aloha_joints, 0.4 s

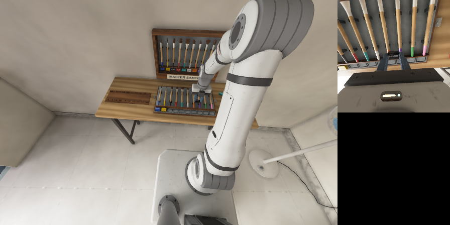R joints 0 22 120 0 38 2, 504 -3 68, 0 0 -100, -3 -100 0, 31. Torso joints 448. Base. Camera -5 156 655, 55 4 -83, 8 -100 0
[0.006, 0.393, 2.093, -0.007, 0.658, 0.034, 0.28, 0.448, 0.000, 0.000, 0.000]

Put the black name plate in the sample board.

[-0.231, 0.363, 2.151, -0.004, 0.628, 0.257, 0.01, 0.448, 0.000, 0.000, 0.000]
